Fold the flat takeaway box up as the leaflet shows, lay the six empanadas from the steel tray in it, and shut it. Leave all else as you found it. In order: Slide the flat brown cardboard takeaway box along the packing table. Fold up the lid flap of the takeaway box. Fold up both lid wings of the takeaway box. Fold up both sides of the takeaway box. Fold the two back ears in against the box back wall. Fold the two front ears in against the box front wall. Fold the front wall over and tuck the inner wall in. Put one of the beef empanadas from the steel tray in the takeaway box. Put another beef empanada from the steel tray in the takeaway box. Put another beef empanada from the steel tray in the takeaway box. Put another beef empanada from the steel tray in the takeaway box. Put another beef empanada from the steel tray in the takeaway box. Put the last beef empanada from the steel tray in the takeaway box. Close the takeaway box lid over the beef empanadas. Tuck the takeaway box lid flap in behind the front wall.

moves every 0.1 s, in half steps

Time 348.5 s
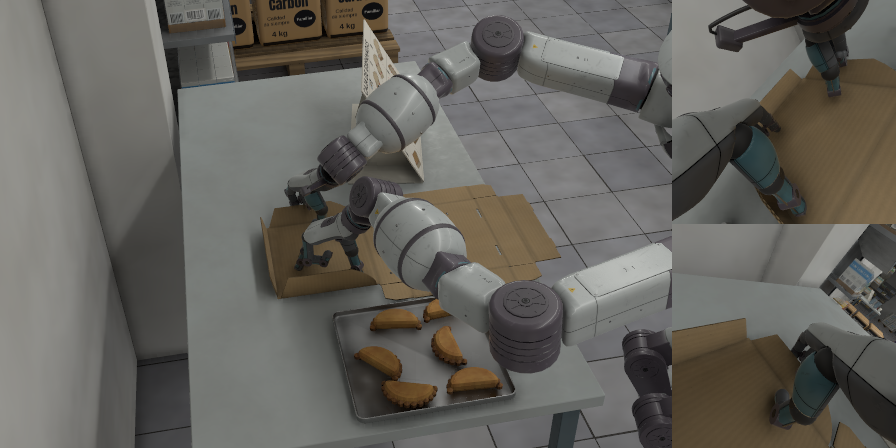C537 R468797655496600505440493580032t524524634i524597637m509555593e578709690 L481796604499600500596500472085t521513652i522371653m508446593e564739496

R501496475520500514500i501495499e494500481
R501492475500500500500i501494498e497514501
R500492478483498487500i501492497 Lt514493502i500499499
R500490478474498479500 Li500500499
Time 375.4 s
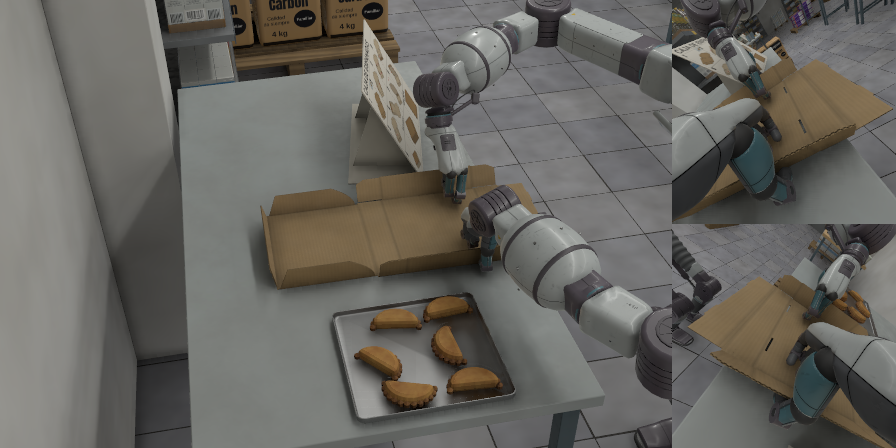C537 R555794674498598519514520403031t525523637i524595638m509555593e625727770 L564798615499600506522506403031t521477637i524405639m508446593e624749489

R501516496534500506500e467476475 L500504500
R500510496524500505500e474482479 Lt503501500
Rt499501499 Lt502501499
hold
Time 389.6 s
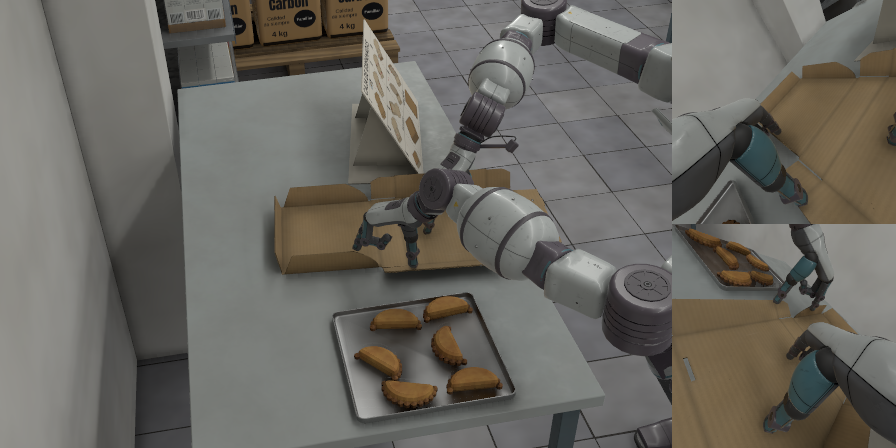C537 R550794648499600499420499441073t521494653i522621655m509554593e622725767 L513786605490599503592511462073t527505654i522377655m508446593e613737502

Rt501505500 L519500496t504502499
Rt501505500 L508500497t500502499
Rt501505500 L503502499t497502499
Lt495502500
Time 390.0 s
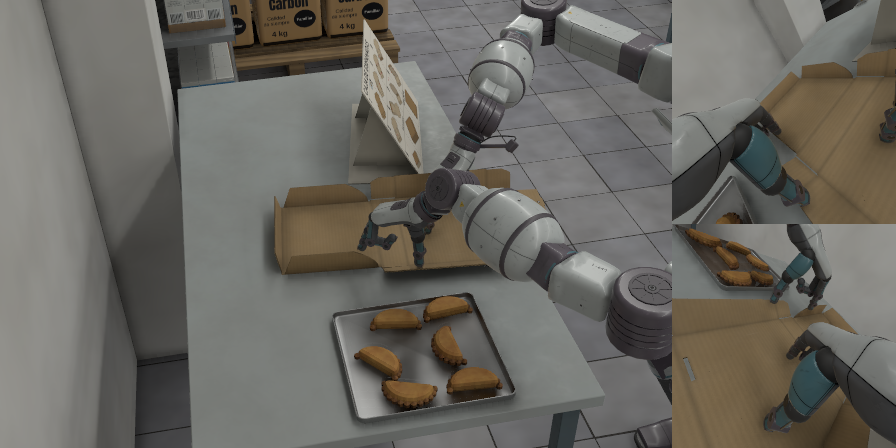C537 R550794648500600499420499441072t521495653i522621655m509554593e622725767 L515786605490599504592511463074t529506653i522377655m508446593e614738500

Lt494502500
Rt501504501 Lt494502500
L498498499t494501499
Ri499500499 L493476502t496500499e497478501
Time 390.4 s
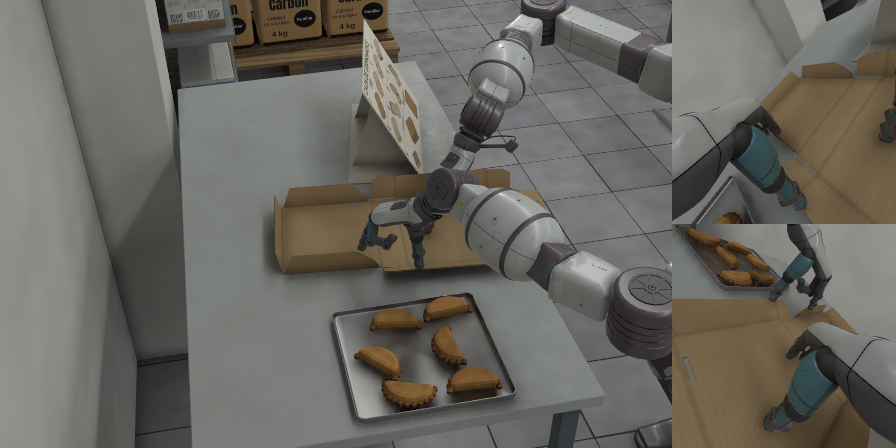C537 R550794648500600499420499441072t521495653i522621655m509554593e622725767 L515786605490599504592511463077t523508653i522377655m508446593e614738500

R498502499t501504501 L488452504t497500500
R500484500 L485440505t499500500
R500462500 L487448506t501499500
R500436500t500499500i500500501 L486458503
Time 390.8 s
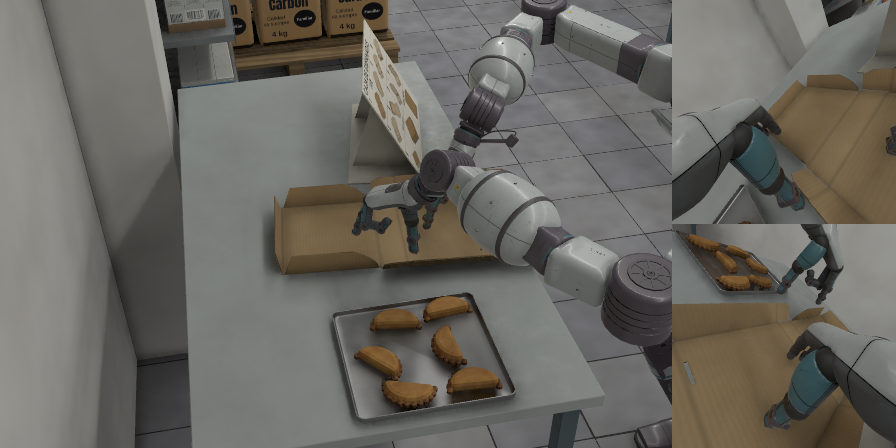C537 R550789648499600499420499441068t522499654i521621654m509554593e622724767 L512774606490599504592511463076t521507653i522377655m508446593e612732502

R500424500t499497500 L488468504
R500436500e502476501 L490480503
R498460499t500498500 L493490502
R498484499 L496496499
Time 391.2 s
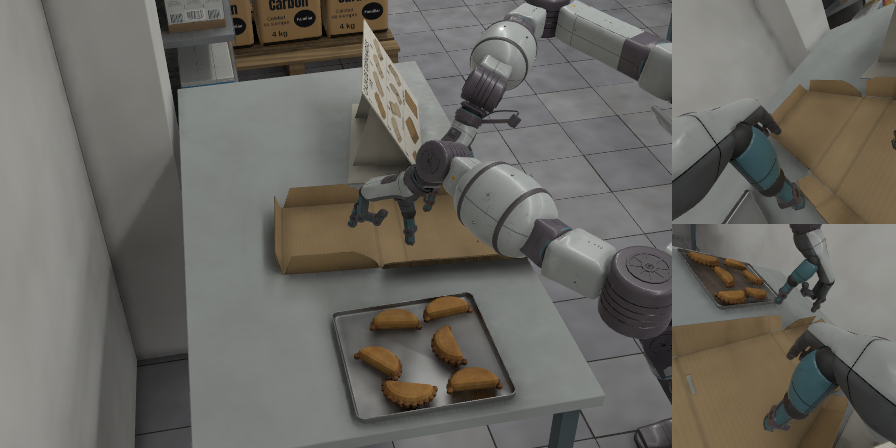C537 R550778648499600499420499441072t521496654i521621655m509554593e623720767 L510771606490599504592511463076t521507653i522377655m508446593e611729504

hold
R500500500 L500500500
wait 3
L500500500
L500498500
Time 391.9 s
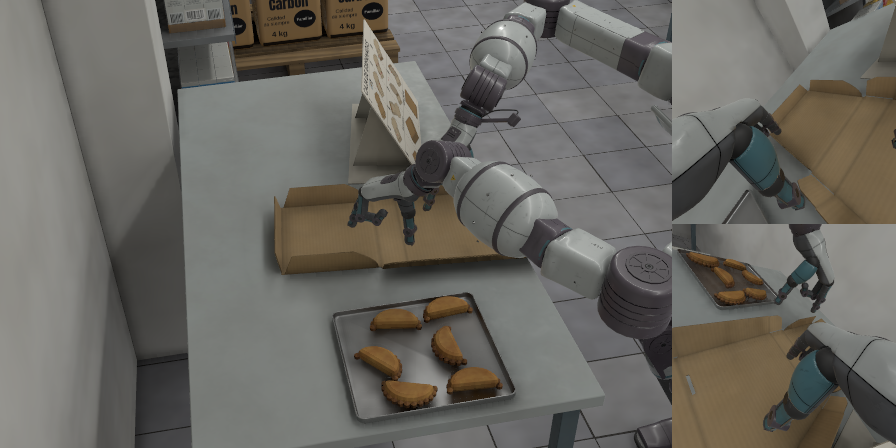C537 R550778648499600499420499441072t522495654i521621655m509554593e623720767 L510770606490599504592511463076t521507653i522377655m508446593e611729504

hold
hold
hold
R501498515500502500500t500498500i501502500 L542506520499500497500t500501500i500499500e505492493
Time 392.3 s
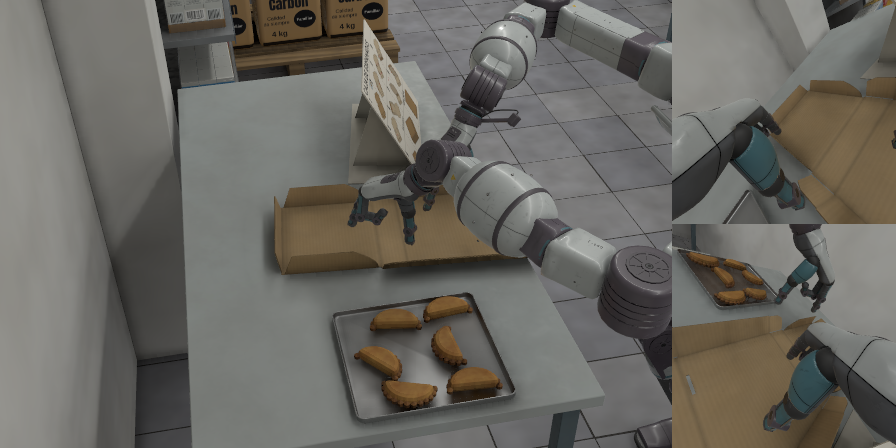C537 R550778648499600499419499441072t522495654i521621655m509554593e623720767 L510770606490599504592511463076t521507653i522377655m508446593e611729504

R501496530502506501500t500497500 L586512539498500495500e505492491
R502494539500508500500t500497500i500503500 L607514549497500492500t500503500i500498499e505494491
R503496537500508500500t500498500 L607514549497500492500t500501500i500499500e501496498
R501498537500508500500t500497499i500503499 L604516548497498492500t500502500i500497499e500496500
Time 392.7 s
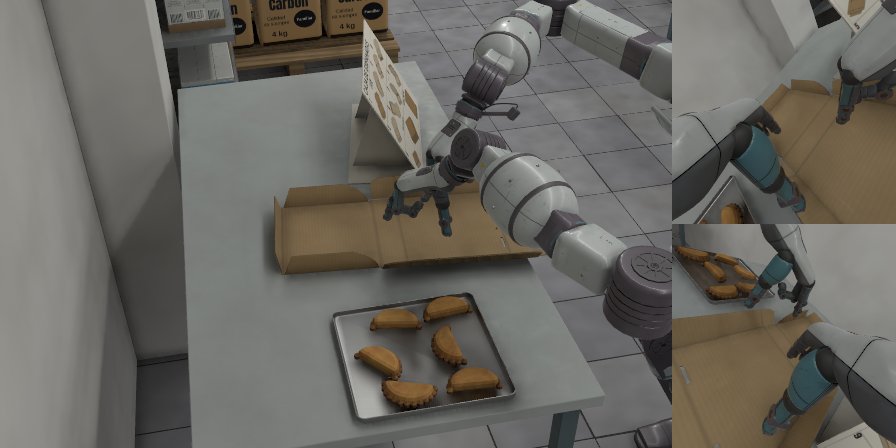C537 R550777656499600499416499445077t521491653i521623655m509554593e628721771 L532773616494600502593506463079t521510653i521375654m508446593e613728502

R499498536503508499500 L602518547497498492500t500499500i500499500e495500509
R500498534503508499500t500497499i500505498 L600518547497500490500t500503499i500498499e495496509
R501508530500506500500 L591526543e491504512
R500530522t500498500 L560540529498500495500e492516510
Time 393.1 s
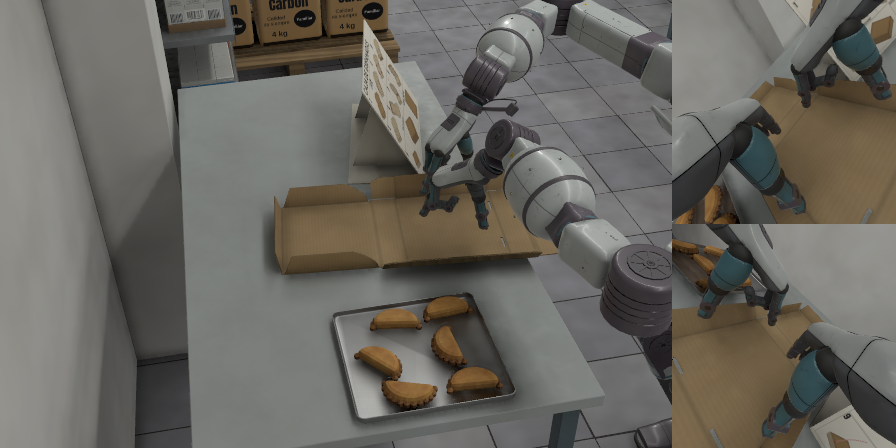C537 R551778663499600499414499449080t521488652i522623655m509554593e633722774 L552778625498600500593502463080t521512652i522377655m508446593e612728504

R500552511500502500500 L527560513e495530507
R497558501 L505560504e499530502
R498556499 L501556498e503530499
R500540500 L503540499e503526499
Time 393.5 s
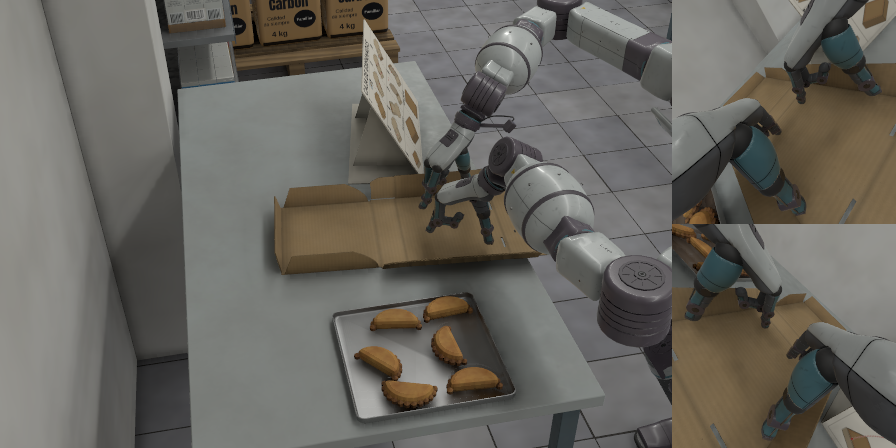C537 R550789664500600500414500450081t521487652i522623655m509554593e634725775 L554790626499600500593500464081t521512652i522378655m508446593e611734504

R502522501 L502522501e501514498
R502512501 L502512501e500506500
hold
hold
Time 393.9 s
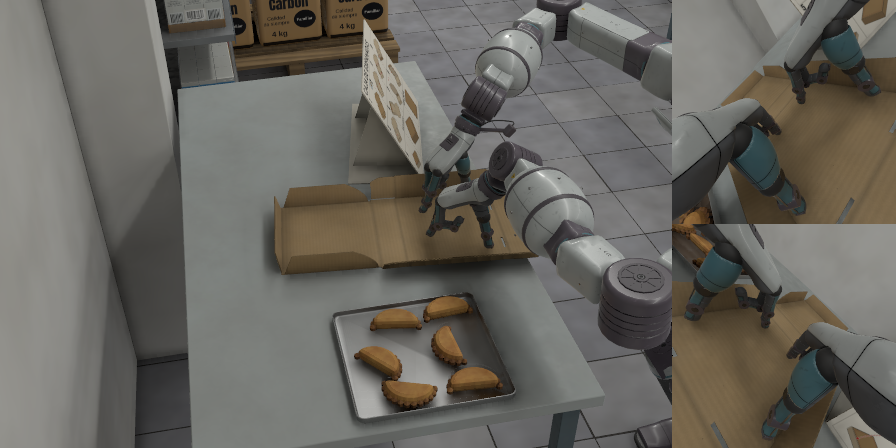C537 R550791664499600500414499450081t521488652i522623655m509554593e634725775 L554792626499600500593501464081t521512652i522378655m508446593e611736504

L500502500
hold
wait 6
R500504500 L500504500
R500512500 L500514500
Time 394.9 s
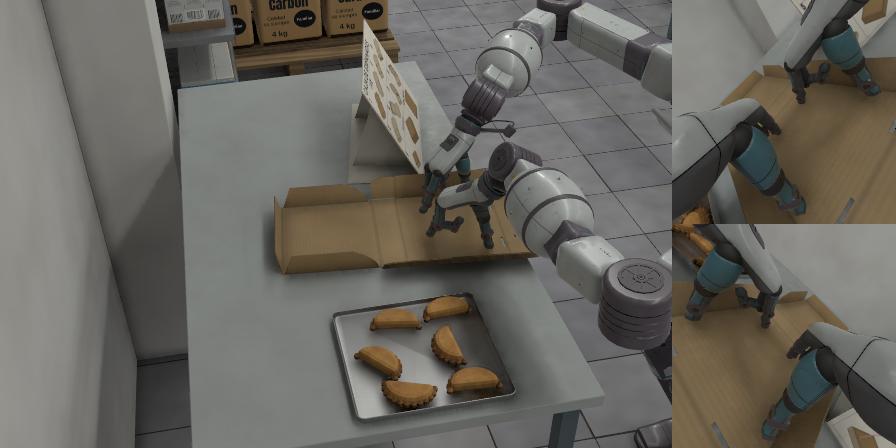C537 R550791664499600500414499450081t521488652i522623655m509554593e634726775 L554792626499600500593501464081t521512652i522378655m508446593e611736505

R500520500 L499522502
R500522500 L497524501503500499500
R500518500 L497520501
R502516501i500506498 L500518500i500494498
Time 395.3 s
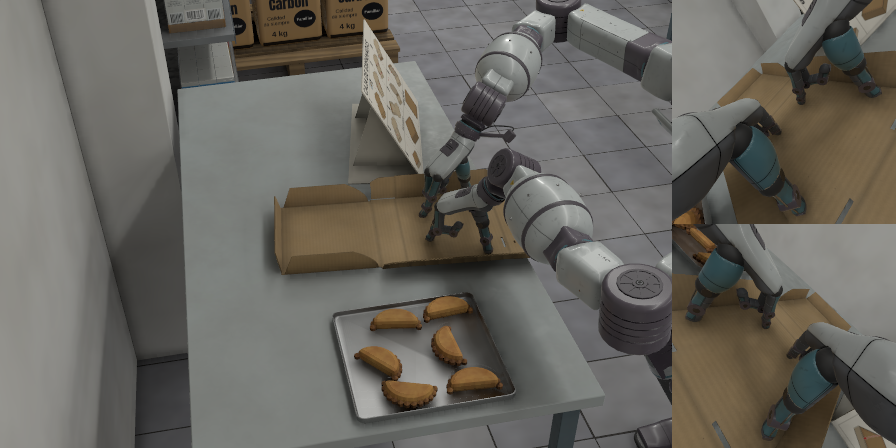C537 R550795664499600500414499450081t521487652i521623655m509554593e634727775 L554795626499600501593501464081t521513652i521378655m508446593e612739504

R499514497501498498500i500507498 L498516495i500492498
R492510488 L494512487499498497500t501499501i500492498
R485510477501496498500i501507498 L490512477498496499500i501492497
R479508466500494500500 L488510465500494500500
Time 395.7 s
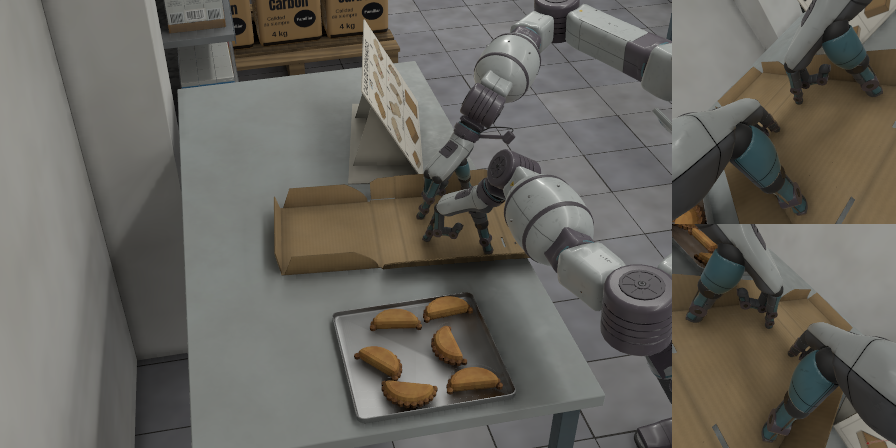C537 R549795662499600500414499449086t520485651i521629653m509554593e631727773 L553796625500600500594500465084t523513652i521371653m508446593e612739503

R477508459500492500500t502504501 L488510459500492500500
R476508457500492500500 L487510456500492500500
R475508458500492500500t502505502 L486510458500492500500t498499500
R475508458500492500500t503506502i501501500 L486510458500492500500
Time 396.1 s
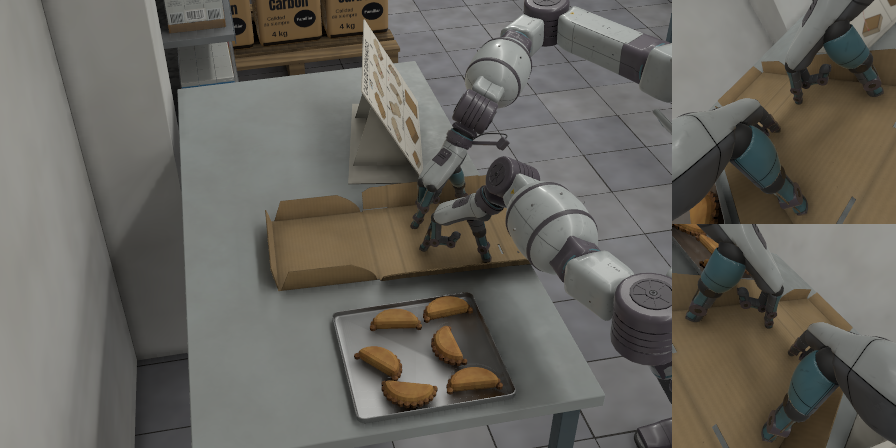C537 R545795654499600500417499444087t520485651i521630653m509554593e623726768 L551795616500600501595500470084t523513652i522372653m508446593e616740499

R479508464500494500500 L488510465t497499500i499497499
R486508480498496499500t503507502
R494508493i502500500 L497508492
Lt497498500
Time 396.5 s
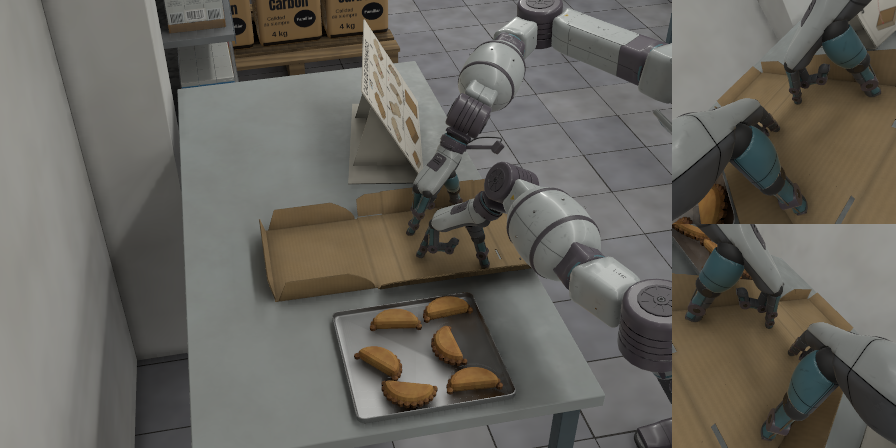C537 R542795649500600500419500441086t522486652i522630653m509554593e619726765 L550796612500600501596500472085t522512652i521370652m508446593e617740496

R498508499500500500500t502507502i501499500 L498508499499500502500i501500500
Ri501498501 Lt497499499
Ri500497501 Li500501500
Rt501507502 Lt497497500
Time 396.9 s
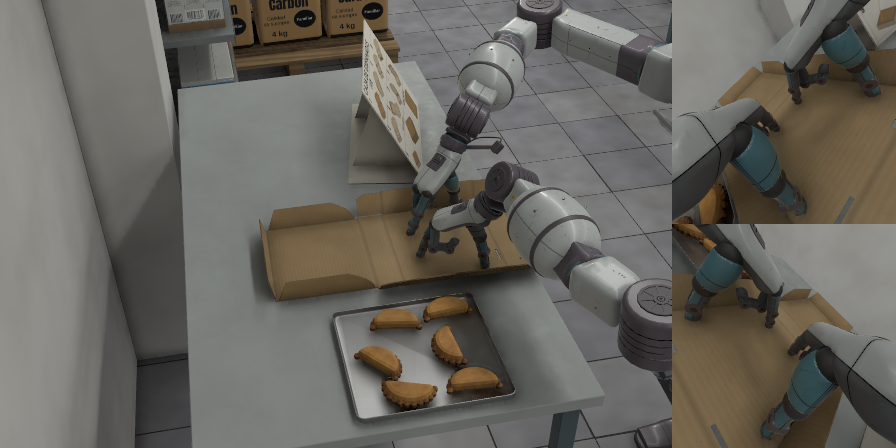C537 R542795649500600500419500441085t522487652i522630653m509554593e619726765 L550796612500600501596500473085t522513651i521369652m508446593e617740496

Rt501507502i500497501 Lt497496501i500502501
L497508497t498493501
Ri500496501 Li501503501
Rt501507501 Li501503501
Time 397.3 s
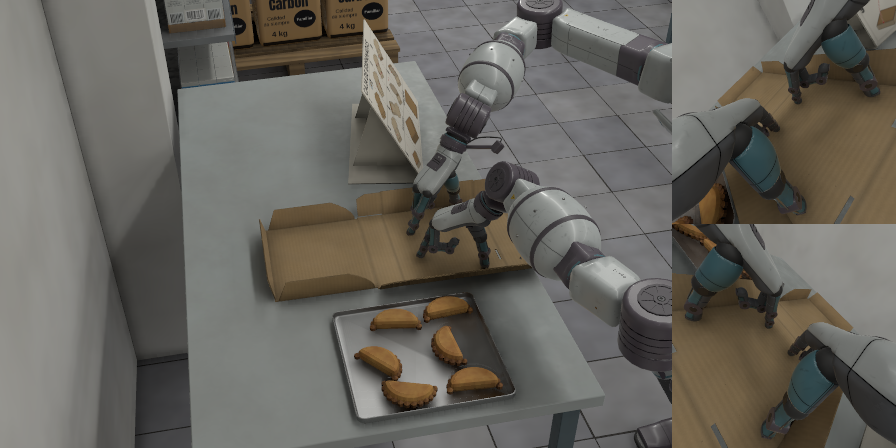C537 R542795649500600500419500441084t522488652i522629653m509554593e619726764 L550796612500600501596500473083t521511651i521370652m508446593e617740496

Ri500496501 Lt498495501
R498510499t500506501 L496504499i500503502
R498516499t500505500i500496501 L496486499
R500524500i500495501 L496460499t498492503i500509503e498472499
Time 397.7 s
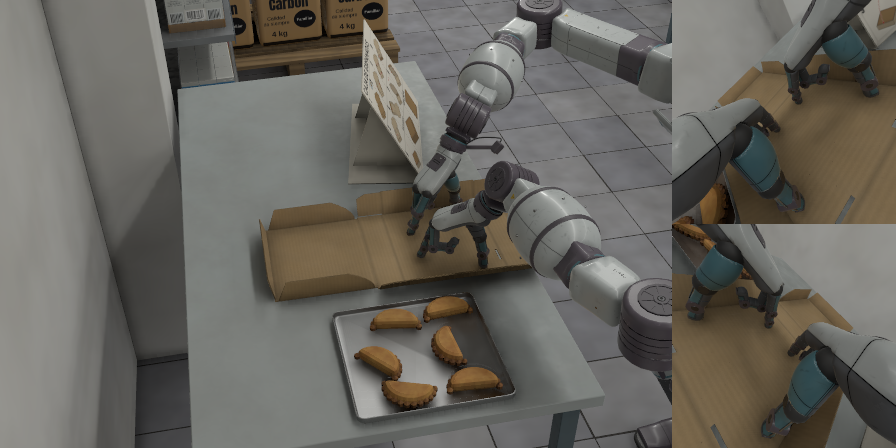C537 R542795649499600500419499441083t522488652i522628653m509554593e619726765 L550795612500600500596500473079t520508652i522372653m508446593e617740496

R500528500i501494502 L489436496t501493503i500505502m500500499
Ri501492502 L480426490t502500501
R499530502i501489503 L469432480501506503500t502503499
Ri501488503 L461446468502514505500
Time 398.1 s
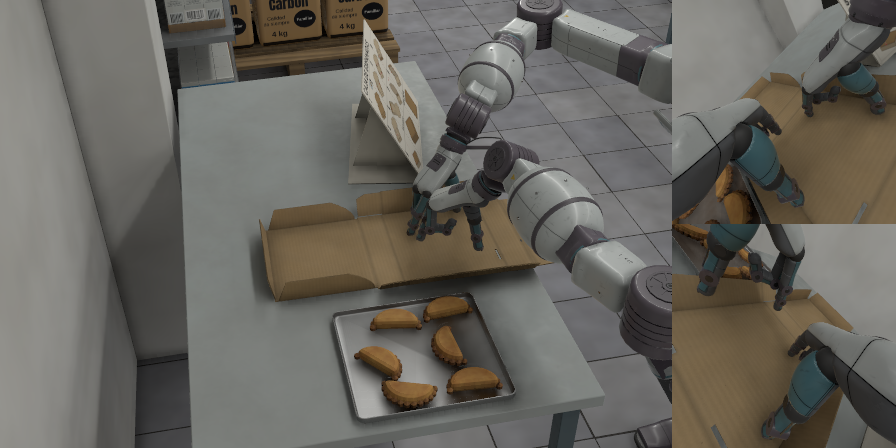C537 R542795649499600500419500441084t522487651i521628653m509554593e618726764 L547780610498600501596502471073t521505654i522378655m508446593e618732495

Rt500506502i501486504 L456466453505522508500e532492461
Ri502484504 L450482445508528512500e543504450
Rt500507502i502483504 L448490440508532514500e544512451
R501530503 L452496441508532514500e543518454
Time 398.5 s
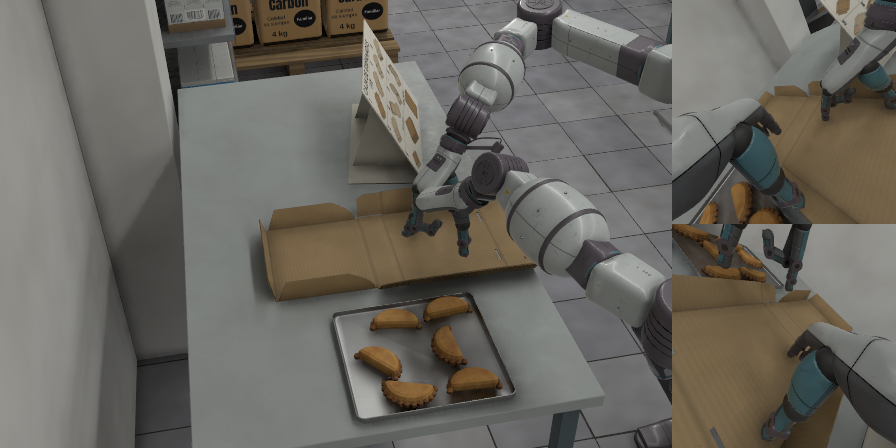C537 R542795648499600499419499441084t521485651i521626653m509554593e619726764 L537774599491599505588510454075t521507653i522377655m508446593e625732486

L461512455507524511500
L473532470506516507500
L485548488503508503500
L493552497
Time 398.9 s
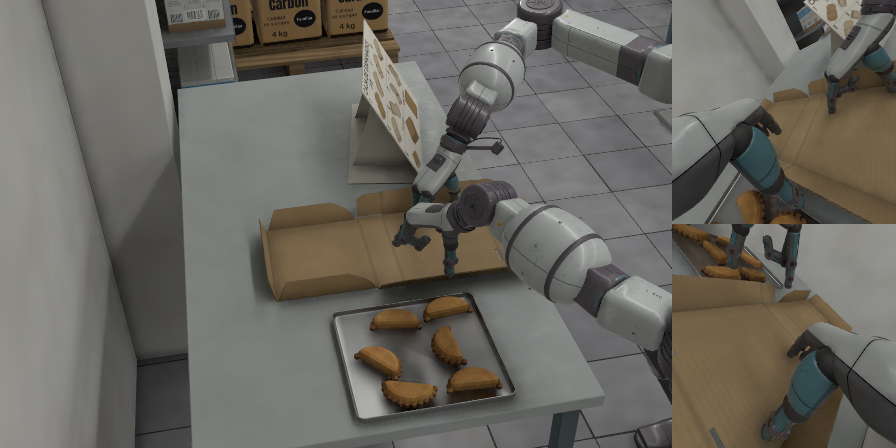C537 R542795648499600499419498441084t521485651i521626654m509554593e619726764 L531779592486599510580517443075t521507653i522377655m508446593e630737481

Rt500508502 L497542503
L496526500
L496514500
Ri503485503
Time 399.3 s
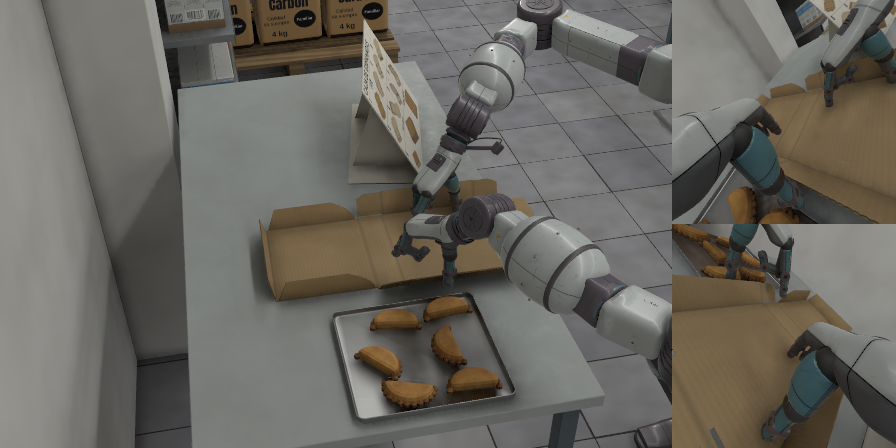C537 R542795648499600499419498441084t521486651i521626654m509554593e619726764 L531785592486598510580517443075t521507653i522377655m508446593e630741482

L497504501
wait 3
L496504500
L493504502
Rt499507501
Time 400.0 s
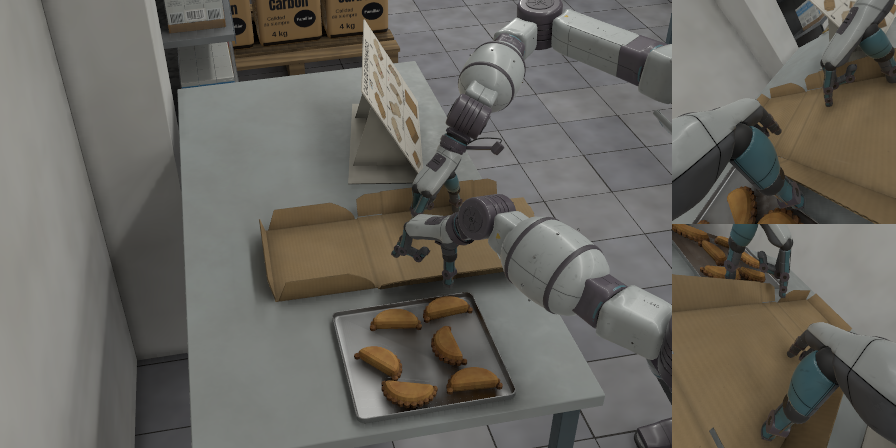C537 R542795649498600499419498441084t522486651i522626654m509554593e619727765 L531785592486598510580517443075t521507653i522377655m508446593e630741482

L496504500
hold
Rt499507501
hold
hold
Ri502485503
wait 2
L494506517e490494509
Ri501485504 L492508533
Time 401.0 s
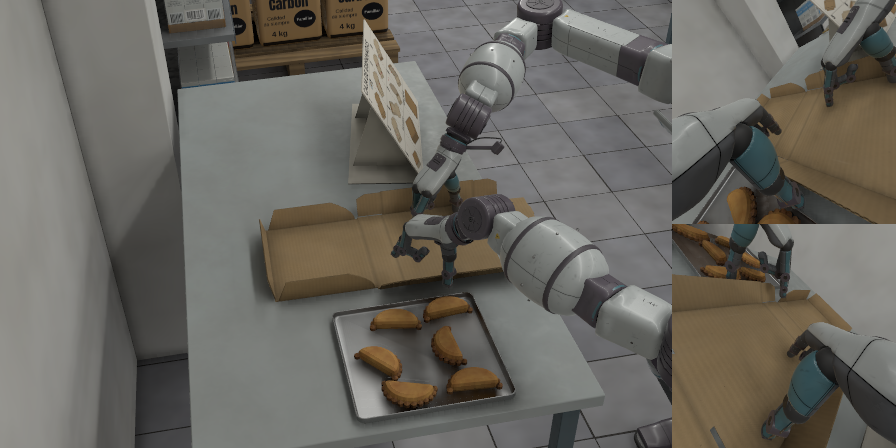C537 R542795649499600499419499441083t521487651i522626653m509554593e619726765 L531785593486598510580517443075t521507653i522377655m508446593e629740482

L491504541
L489500541
L489496541
L489500541
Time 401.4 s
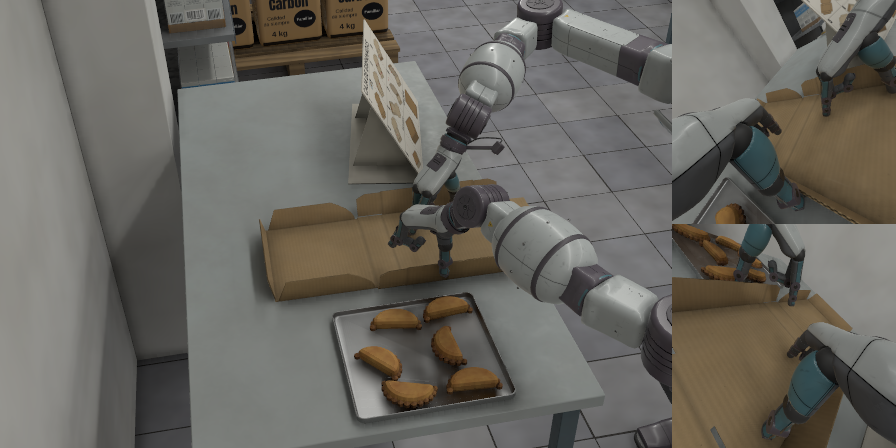C537 R542795649499600500419499441082t521487651i521625654m509554593e619726764 L530784602486599510580517443076t521508653i522377655m508446593e624740488

L490506543
L491514541e477502528
L489522541e479504526
L489524534t504497502
